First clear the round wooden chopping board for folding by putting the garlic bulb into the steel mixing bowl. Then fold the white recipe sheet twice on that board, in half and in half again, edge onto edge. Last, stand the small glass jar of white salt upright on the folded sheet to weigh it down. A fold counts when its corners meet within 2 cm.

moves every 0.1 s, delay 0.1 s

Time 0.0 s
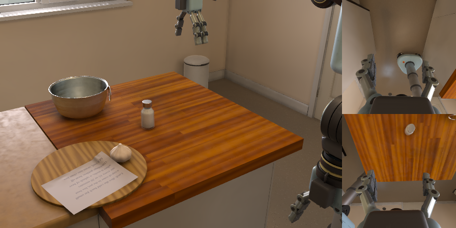C526 R516584560499600500445500583104e570511616 L566620375499600500444500583104e629590416

hold
R499499500
R496498502499500501500
R490495505498501503500 L500499500
R484492508497501505500
R478490511496501507500
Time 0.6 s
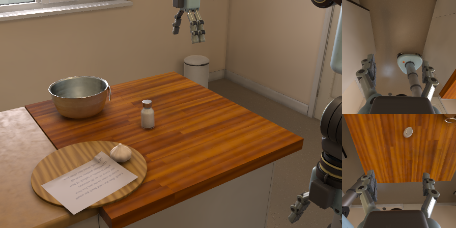C526 R512582562495600497445500584104e571514618 L566620374499600500444500583104e629590416

R472488515495502508500
R468487518495503509500
R465487522494504510500
R463488525493505511500
R462492527493506510500
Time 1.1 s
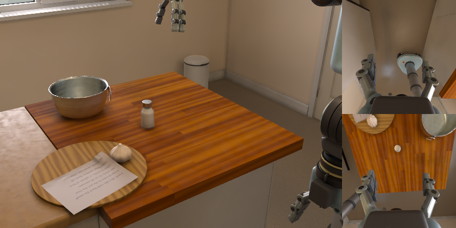C526 R495575572478597486450501587104e572531625 L566620374499600500444500583104e629590416

R462497527493506509500e492544499
R463502524493506508500e488550492
R465509518493506506500 L501500500
R467516510493505503500
R469522499493503500500
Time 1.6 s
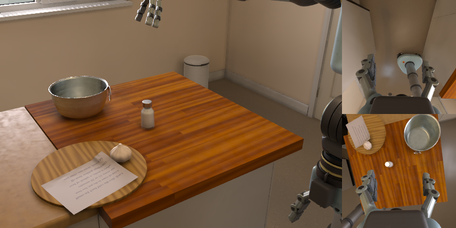C526 R475577583466591475459510591104e565557619 L566620375499600500444500583104e629590416

R471525484493501498500
R474526470494499497500
R478524456495497495500
R482521445496495494500
R485516436499494493500
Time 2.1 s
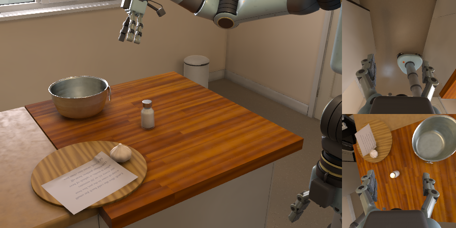C526 R462590566475589463457524587104e549572591 L566620375499600500444500583104e629590417

R488512431502493493500
R493506429504493494500
R498501431507493495500
R502497435510493496500
R506493440511493497500
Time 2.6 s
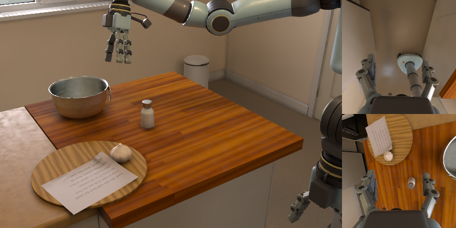C526 R458593530491595469448522583104e540564556 L566620375500600500444500583104e629590417

R509489446512494498500
R510486453512494499500
R511484460512493500500
R511484468511494501500
R510486476509495501500
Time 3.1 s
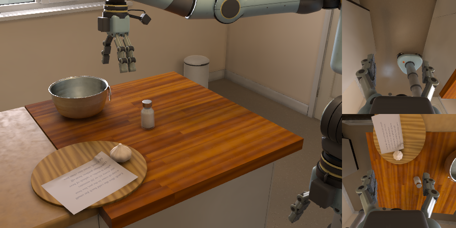C526 R464586505495599490439505579104e541550533 L566620374500600500444500583104e629590417

R508489483506496501500
R505492489504498501500
R503496495502499500500
hold
hold
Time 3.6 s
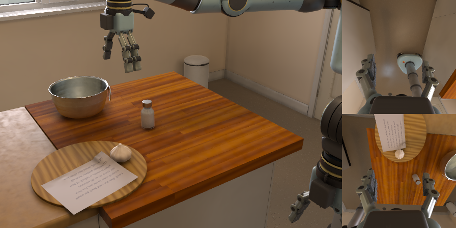C526 R466583500494600497436499577104e543545528 L566620375499600500444500583104e629590417

hold
hold
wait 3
L500501500
R501504500e500508500 L500504500e500505500
R501510500e500515500 L501510500e500511500
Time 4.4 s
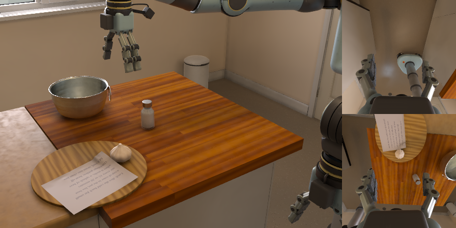C526 R466584500494600497436499577104e542546528 L566621374499600500444500583104e629591416

R501517500e500520500 L501516500e500517500
R500520500e499522500 L500520500e500520500
R500525501e499527500 L500525501e500523500
R500525501e499528500 L500526501e501524501
R501523500e499526500 L500523500e500523500
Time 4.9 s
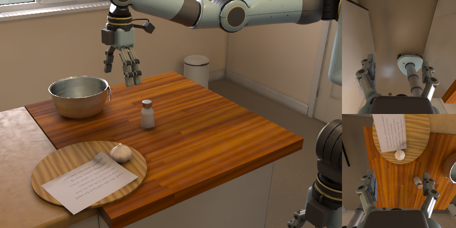C526 R466596500494600497436499577104e542559528 L566633375500600500444500583104e629602417

R501520500e499524500 L500521500e500522499
R501520500e499524500 L501522500e500522499
R500519501e499523500 L501521500e500521500
R500518501e499522500 L501520500e499520499
R500517500e499521499 L501520500500500499500e499519499
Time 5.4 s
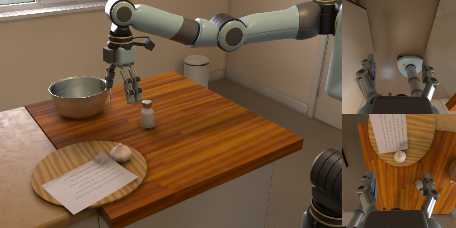C526 R466607500494600497436499577104e542572528 L566645374500600500444500583104e629614417

R501519500e499523499 L501523501501500499500e499521499
R501520500e499525499 L500525501e499522499
R501521500e499525500 L501525500e500523500
R500518500e499522500 L501521500500500499500e499521500
R501518500e498523500 L501522501e499522500
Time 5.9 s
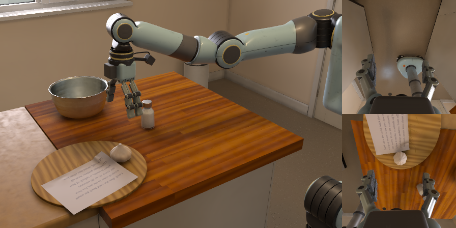C526 R466618500494600497436499577104e541585528 L566658374501600501444500583104e629625416

R501519500e498525500 L500524501501500499500e499522500
R501521500e498526500 L501527500e500523499
R500519500e498524500 L501524500e500523499
R500516501e498522500 L501521501500500499500e499522500
R501511501e498520499 L501517501e498521499
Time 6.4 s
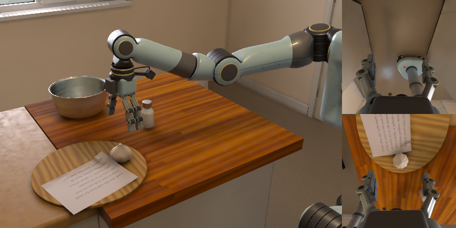C526 R466628500494600497436499577104e540599528 L567671375503600502444500583104e629637416

R501506500e498514499 L501511501e499514499
hold
hold
hold
L500501500
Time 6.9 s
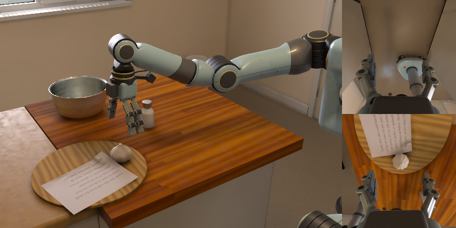C526 R466630500494600497436499577104e540602527 L567674375503600502444500583104e628641416

hold
R500503501500500500494
R498513501
R495526500500500500487
R493538500
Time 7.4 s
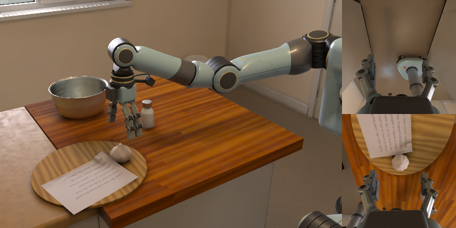C526 R465634500494600497436499577096e540603528 L567674375503600502444500583104e628641416

R494542500500501501500
R497537500
R498527500
R500519500
R500512500
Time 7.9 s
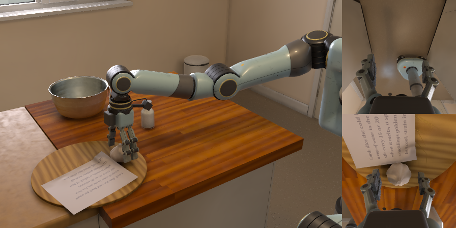C526 R463653500494600497437498577088e541609528 L567674375503600502444500583104e628641416

hold
hold
R501499500500500500485
hold
hold
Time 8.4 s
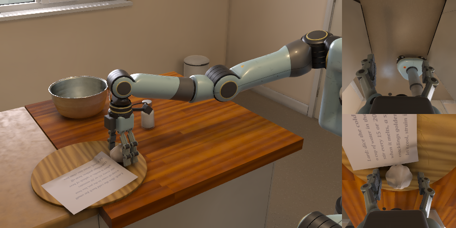C526 R463655500494600497437498577078e541610528 L567674375503600502444500583104e628641416

hold
R500499500500500500483
hold
hold
R501500501
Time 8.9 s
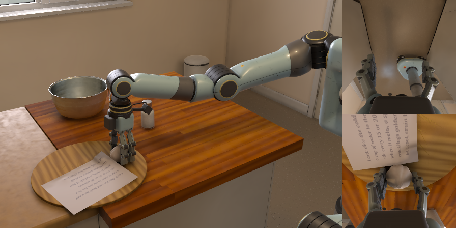C526 R463654499494600497437498577061e541609528 L567674375503600502444500583104e628641416

R501500501500500500490
R501500501500500500490
R500500500500500500490
hold
hold
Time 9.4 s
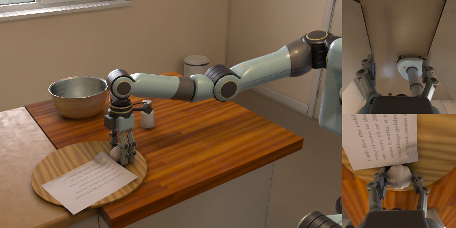C526 R463654500494600497437498577060e541609528 L567674375503600502444500583104e628641416

R501494500
R500486501
R497473503499501501500
R494464507499502503500
R486463516498505506500
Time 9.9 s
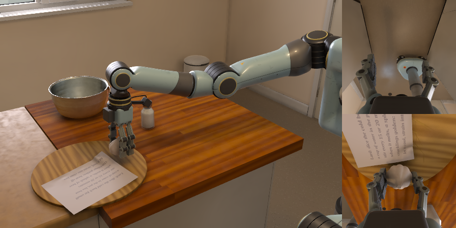C526 R461644501492600496438498578060e540606529 L567674375503600502444500583104e628641416

R477468525498508509500
R470473532497510511500
R468477536497511513500
R468480538496512514500
R468482540496512514500
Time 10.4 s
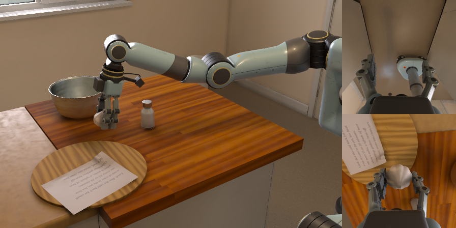C526 R446630518471595494455492589060e537602539 L567674375503600502444500583104e628641416

R469484542497511514500
R470485543497511514500
R472488544497512514500
R473491546496512514500
R474495548496512514500
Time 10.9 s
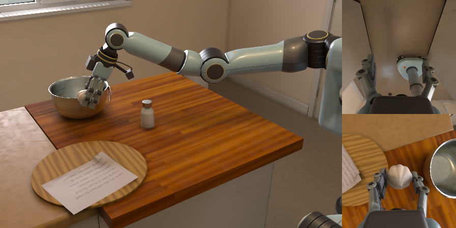C526 R432624539450586496475490596060e535602548 L567674375503600502444500583104e628641416

R476496549497512514500
R478497550497512514500
R479496550497511514500
R480494551497511514500
R482493552497512514500
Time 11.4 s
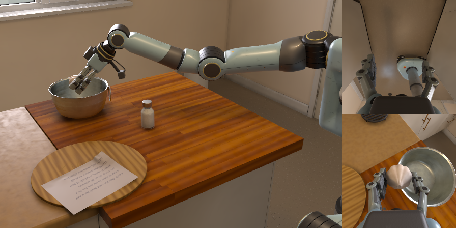C526 R418622568428569505501494600060e536605564 L567674375503600502444500583104e628641416

R485492549497511513500
R487492544497509511500
R491494532498507508500
R495496519499505505500
R498498507500502503500
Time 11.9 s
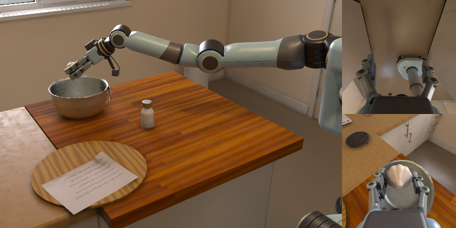C526 R412619588419557513516500599060e536602570 L567674375503600502444500583104e628641416

R500499502
hold
hold
L501500500
R500504500e499505499 L500505500e500505499
R500512500e499514500 L500513500501500500500e499513499
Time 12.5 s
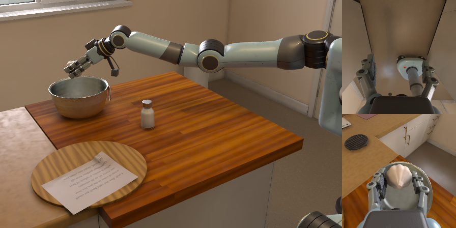C526 R412618589418556514517500599060e536602571 L567674375503600502444500583104e628642416

R500521499e499524500 L500524500501500499500e499521499
R500526500e499529501 L501532500501500499500e500525500
R500524500e499529501 L502533501501500499500e500526500
R501522500e499527501 L502530501501500499500e500525500
R501518500500500500500e499525501 L501527501501500499500e499523500
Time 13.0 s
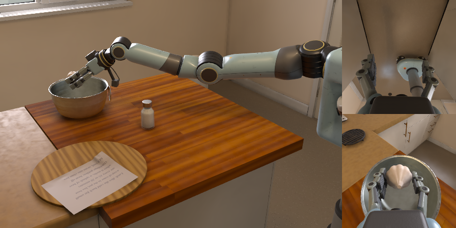C526 R411631589418556514517500599060e536617571 L567689375505600504444500583104e628654416

R501518501e499525502 L501527501501500499500e499523500
R501518500e499525502 L502526501500500499500e499524500
R501518500e499525502 L502526501500500499500e499524500
R501514500e498523502 L501523501501500499500e498523499
R501508501e498520502 L501516500501500499500e498520498
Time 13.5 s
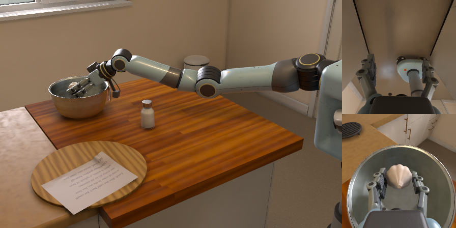C526 R412641589419556514517500599060e535631573 L567704375507600505444500583104e628667416

hold
hold
R501497500
hold
hold
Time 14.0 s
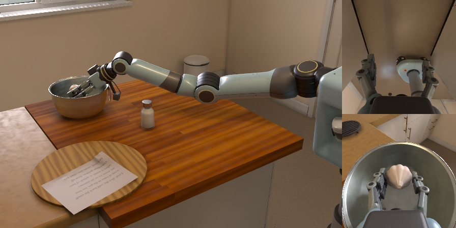C526 R412642589418556514517500599060e535633573 L568707375508600505444500583104e627670415

R501503500500500497500
R501506500499500495500
R501507500499500494500
R501507499499500494510
R501504499500500496505
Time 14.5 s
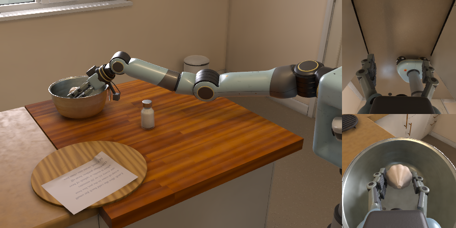C526 R412645589422561513517500599060e534628571 L567707375508600505444500583104e627670415

R501501499500500498500
R501500500
R501499500500500500510
hold
hold
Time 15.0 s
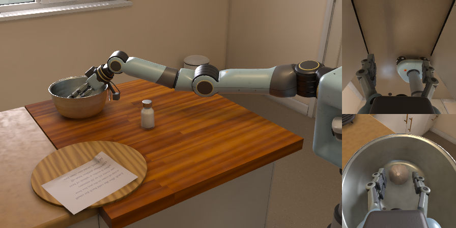C526 R412646588424564513517500599069e533624569 L568707375508600505444500583104e627670415

hold
hold
hold
R500497501 L501498500
R500491501e500489499 L500492500e500492501
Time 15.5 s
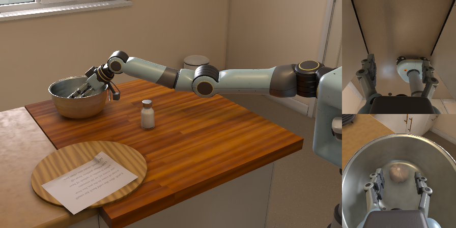C526 R412646588424564513517500599076e533624569 L568707375508600505444500583104e627670415

R501484500e502479499 L500484500e501482501
R502477500e502470499 L500477500e501475501
R501473500e502463498 L501474501e501474501
R500474500500500500500e502459498 L501475500e501476501
R501477499e502461498 L500479500e501477501
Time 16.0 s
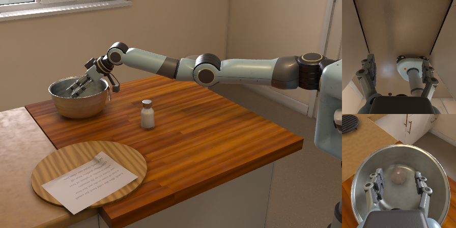C526 R412635589424564513517500599076e534607568 L567696375508600505444500583104e627658415

R502476500499500501500e503467500 L500481500e501478501
R502473501e503472501 L500481500e501478501
R502474501499500501500e503476502 L501481500e502479501
R502475500e503478501 L501482500e502479501
R502475500499500501500e502479501 L501483500e501479501
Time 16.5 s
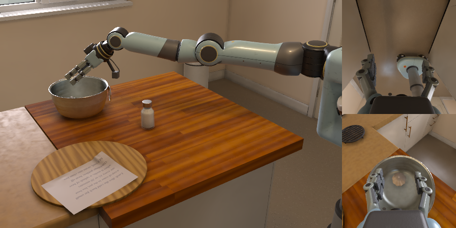C526 R413622589423563512517502599076e535592569 L567686375508600505444500583104e628646415

R502474501e502478502 L500482500e501479501
R502476502500500501500e502479502 L500482501e501479501
R502476501500500501500e502479501 L501482501e501478501
R501479501e502479501 L501485500e502478501
R501487500499500501500e502485501 L501491500e501483501
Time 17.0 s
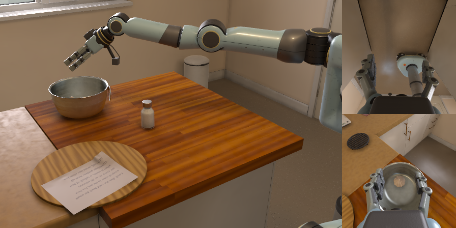C526 R413608589422562512517502599076e536580569 L568676375508600505444500583104e628634416

hold
hold
hold
hold
hold
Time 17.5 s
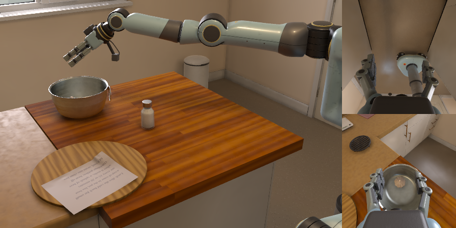C526 R413607589422562511517503599076e536579570 L568675375508600505444500583104e629632416

R501502495500499500497e498514499
R502507488500498499492
R503516476500496498500
R504522465500493497490
R505527458499492496500
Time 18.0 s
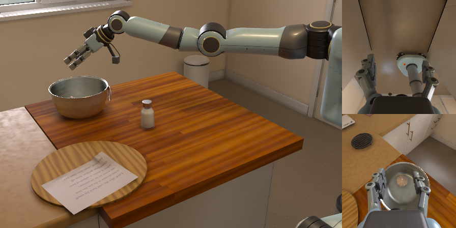C526 R414612582423563508512503599066e536592568 L568675375508600505444500583104e629632416

R506527455499491496494
R507523452499491495500
R508517450499490495500
R510509448499490495500
R512503448499489495500
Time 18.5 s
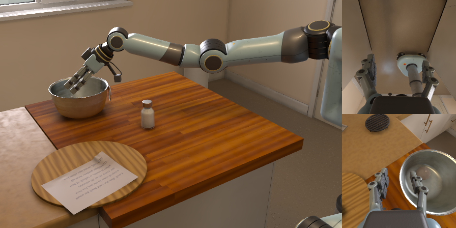C526 R417624556428570494496504600056e537601559 L568675375508600505444500583104e629632416

R513501447499489495500
R513502446499489494500
R514504447499489494500
R517507448499489495500
R519511450499490495500
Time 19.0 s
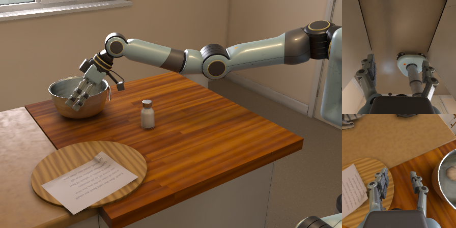C526 R424626527438576480476506597056e537601548 L568675375508600505444500583104e629632416

R519512450499490495500
R520512450498489494500
R521513450498489494500
R522513452499489495500
R524514453499489495500
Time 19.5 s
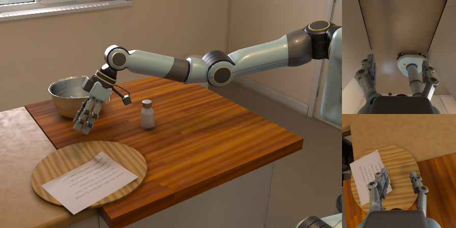C526 R435633500451581468458511590056e539602537 L568675375508600505444500583104e629632416

R527514455499489494500
R528515456499489494500
R527514459499490495500
R524512463499491496500
R518508474499494497500
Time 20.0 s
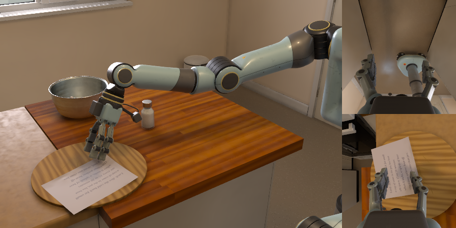C526 R449641476466585459443516580056e543604527 L568675375508600505444500583104e629632416

R511505485499496498500
R506502494
hold
hold
hold
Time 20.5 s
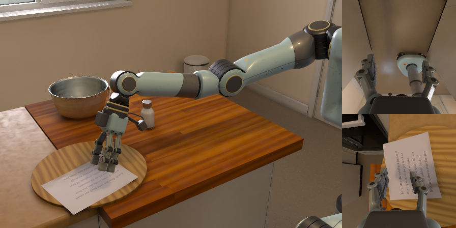C526 R453643470470585456439519577056e543604525 L568675375508600505444500583104e629632416

R503509501502500499500
R505519501503499498500
R505521501502499498500
R503516501
R502512501
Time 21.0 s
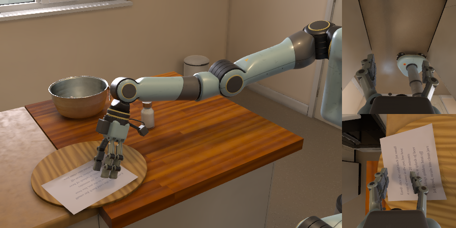C526 R454650470473587459439518577056e544605525 L568675375508600505444500583104e629632416

R501507500
R501503500
hold
hold
hold
